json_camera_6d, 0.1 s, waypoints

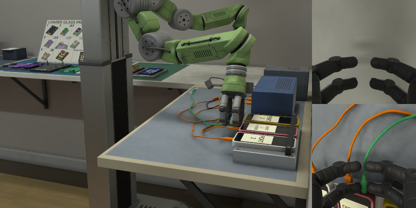R 216 67 1138, -12 99 -10, 34 14 93, 4, tips 19 -11 130, 18 9 129, -18 12 130, -18 -12 130. L 403 -190 1931, 2 97 26, 37 -25 90, 18, tips 18 16 130, 18 -17 130, -18 -17 130, -18 17 130. Base. Camera 1251, -2 -96 -26
{"right": {"position": [0.216, 0.067, 1.138], "rotation": [-0.931, -0.079, 0.356, 0.344, 0.139, 0.929], "gripper": 0.004, "thumb": [0.019, -0.011, 0.130], "index": [0.018, 0.009, 0.129], "middle": [-0.018, 0.012, 0.130], "ring": [-0.018, -0.012, 0.130]}, "left": {"position": [0.403, -0.190, 1.931], "rotation": [-0.929, -0.081, 0.361, 0.370, -0.248, 0.895], "gripper": 0.018, "thumb": [0.018, 0.016, 0.130], "index": [0.018, -0.017, 0.130], "middle": [-0.018, -0.017, 0.130], "ring": [-0.018, 0.017, 0.130]}, "base": [0.000, 0.000, 0.000]}

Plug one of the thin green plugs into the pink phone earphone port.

{"right": {"position": [0.216, 0.059, 1.137], "rotation": [-0.931, -0.081, 0.356, 0.343, 0.139, 0.929], "gripper": 0.019, "thumb": [0.019, -0.017, 0.131], "index": [0.018, 0.018, 0.130], "middle": [-0.018, 0.016, 0.130], "ring": [-0.018, -0.018, 0.131]}, "left": {"position": [0.404, -0.190, 1.931], "rotation": [-0.929, -0.080, 0.362, 0.370, -0.255, 0.893], "gripper": 0.018, "thumb": [0.018, 0.016, 0.130], "index": [0.018, -0.017, 0.130], "middle": [-0.018, -0.017, 0.130], "ring": [-0.018, 0.017, 0.130]}, "base": [0.000, 0.000, 0.001]}
